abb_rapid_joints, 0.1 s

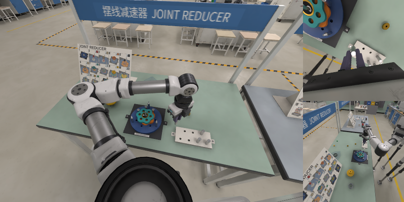R joints -34 91 85 132 86 93 59, 546 -188 922, 0 -1 -100, 40 -92 1, 15. Torso joints 633. Base. Head -9 49. Camera 247 -12 1422, 65 -10 -75, -15 -99 0
MoveAbsJ [-34.4,90.9,84.9,131.6,86.0,92.9,59.1], vmax, fine, tool0;
g_MoveTo 14.5;
Set_torso [633.1];
Set_base [0.0,0.0,0.0];
Set_head [-8.5,48.7];

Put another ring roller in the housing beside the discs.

MoveAbsJ [-43.3,91.7,82.4,132.3,83.7,94.1,55.1], vmax, fine, tool0;
g_MoveTo 0.0;
Set_torso [634.4];
Set_base [0.0,-0.1,0.0];
